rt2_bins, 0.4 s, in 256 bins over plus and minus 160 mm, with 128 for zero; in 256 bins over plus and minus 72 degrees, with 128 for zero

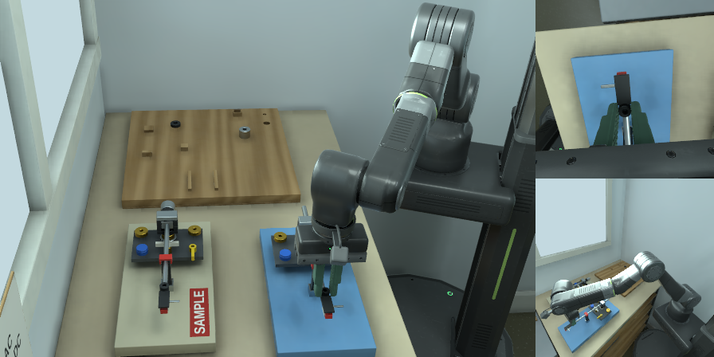R 240 664 113, 0 -1 -100, 94 34 0, 15. Base. Camera 162 1512 888, 18 -81 -55, -97 -24 4

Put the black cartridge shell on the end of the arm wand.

0 128 128 128 128 128 127 153 128 128 128
